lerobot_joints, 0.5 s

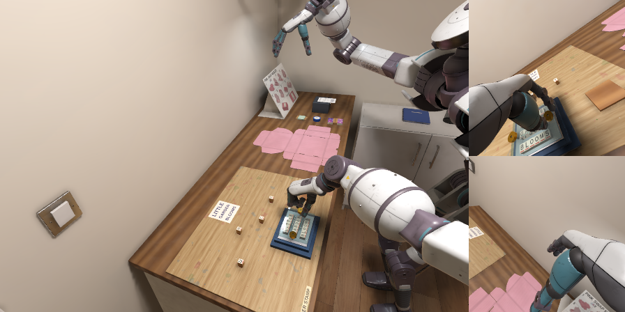R joints 115 60 -47 115 -101 107 -134, 620 -311 1375, 0 0 -100, 100 0 0, 119, tips 21 -14 152, 30 130 154, 6 130 155. L joints 100 71 -93 134 44 -60 61, 572 222 937, 0 0 -100, -97 25 0, 0, tips 5 -44 153, 39 -71 154, 9 -55 88. Torso joints 473. Base. Camera 642 915 1644, 19 -81 -56, -98 -18 -8
{"right_j1.pos": 115.0, "right_j2.pos": 60.2, "right_j3.pos": -46.6, "right_j4.pos": 114.7, "right_j5.pos": -101.3, "right_j6.pos": 106.9, "right_j7.pos": -133.9, "right_grip.pos": 100, "right_thumb_x.pos": 21.3, "right_thumb_y.pos": -13.6, "right_thumb_z.pos": 151.9, "right_index_x.pos": 30.0, "right_index_y.pos": 129.6, "right_index_z.pos": 153.6, "right_middle_x.pos": 5.7, "right_middle_y.pos": 130.2, "right_middle_z.pos": 154.5, "left_j1.pos": 100.1, "left_j2.pos": 70.7, "left_j3.pos": -92.9, "left_j4.pos": 134.3, "left_j5.pos": 43.7, "left_j6.pos": -60.5, "left_j7.pos": 61.0, "left_grip.pos": 0, "left_thumb_x.pos": 5.0, "left_thumb_y.pos": -43.8, "left_thumb_z.pos": 153.2, "left_index_x.pos": 39.5, "left_index_y.pos": -70.7, "left_index_z.pos": 154.4, "left_middle_x.pos": 9.0, "left_middle_y.pos": -54.5, "left_middle_z.pos": 87.7, "t1.pos": 472.7, "forward.pos": 0.0, "left.pos": 0.0, "turn_left.pos": 0.0}

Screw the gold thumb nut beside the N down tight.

{"right_j1.pos": 115.0, "right_j2.pos": 60.2, "right_j3.pos": -46.6, "right_j4.pos": 114.7, "right_j5.pos": -101.3, "right_j6.pos": 106.9, "right_j7.pos": -133.9, "right_grip.pos": 100, "right_thumb_x.pos": 21.2, "right_thumb_y.pos": -13.5, "right_thumb_z.pos": 151.9, "right_index_x.pos": 30.0, "right_index_y.pos": 129.5, "right_index_z.pos": 153.6, "right_middle_x.pos": 5.7, "right_middle_y.pos": 130.2, "right_middle_z.pos": 154.5, "left_j1.pos": 100.1, "left_j2.pos": 70.7, "left_j3.pos": -92.9, "left_j4.pos": 134.3, "left_j5.pos": 43.7, "left_j6.pos": -60.4, "left_j7.pos": 61.0, "left_grip.pos": 12, "left_thumb_x.pos": 21.4, "left_thumb_y.pos": -34.1, "left_thumb_z.pos": 153.3, "left_index_x.pos": 23.8, "left_index_y.pos": -80.2, "left_index_z.pos": 154.5, "left_middle_x.pos": 9.0, "left_middle_y.pos": -54.5, "left_middle_z.pos": 87.8, "t1.pos": 472.7, "forward.pos": -0.1, "left.pos": 0.1, "turn_left.pos": 0.0}
